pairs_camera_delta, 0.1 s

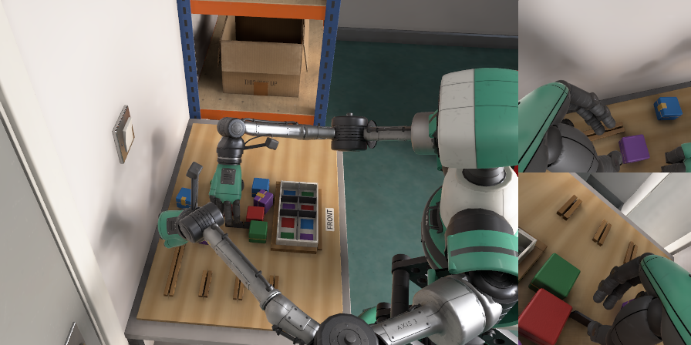R -63 106 1259, 0 72 69, -9 69 -72, 21, tips 15 29 125, 23 64 125, 7 65 125, -10 40 66, -22 39 60. L -157 110 1118, 25 11 96, 97 -11 -24, 26, tips 15 -26 124, 24 -67 126, 6 -68 125, -10 -40 66, -22 -39 60. Base. Camera 1016, 1 -72 -70

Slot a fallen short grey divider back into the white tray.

R: position x=-1 y=+5 z=+7 grip=-6 thumb thumb_x=+0 thumb_y=+6 thumb_z=+0 index index_x=+0 index_y=-5 index_z=+0 middle middle_x=+0 middle_y=-5 middle_z=+0 ring ring_x=+0 ring_y=+0 ring_z=+1 little little_x=+0 little_y=+0 little_z=+0 | L: position x=+0 y=+0 z=+0 rotation rx=-0.1 ry=+0.0 rz=+0.0 grip=+1 thumb thumb_x=+0 thumb_y=+1 thumb_z=+0 index index_x=+0 index_y=+0 index_z=+0 middle middle_x=+0 middle_y=+0 middle_z=+0 ring ring_x=+0 ring_y=+0 ring_z=-1 little little_x=+1 little_y=+1 little_z=-1 | base forward=+0 left=+0 turn_left=+0.0
